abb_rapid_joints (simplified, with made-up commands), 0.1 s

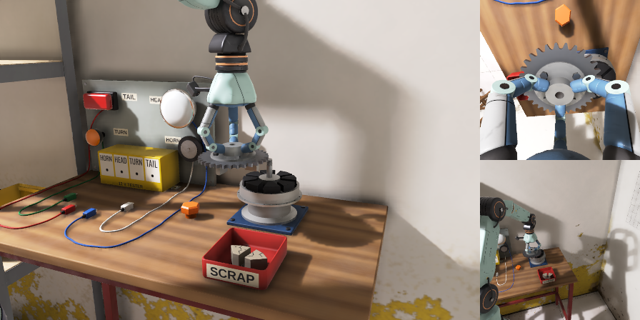R joints 15 16 98 3 56 1, 450 -126 165, -1 -1 -100, 95 -31 -1, 34, tips 0 -25 133, 21 13 133, -22 14 132. Torso joints 194. Camera -100 -648 365, 71 65 -28, 67 -74 -1
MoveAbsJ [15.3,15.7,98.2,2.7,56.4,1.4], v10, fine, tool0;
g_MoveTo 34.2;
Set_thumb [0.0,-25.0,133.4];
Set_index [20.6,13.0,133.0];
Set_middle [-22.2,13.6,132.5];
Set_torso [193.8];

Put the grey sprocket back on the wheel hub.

MoveAbsJ [15.1,19.7,87.2,2.6,62.7,-1.6], v500, fine, tool0;
g_MoveTo 19.6;
Set_thumb [0.0,-4.5,120.1];
Set_index [-3.9,-2.4,111.4];
Set_middle [1.8,-1.4,113.5];
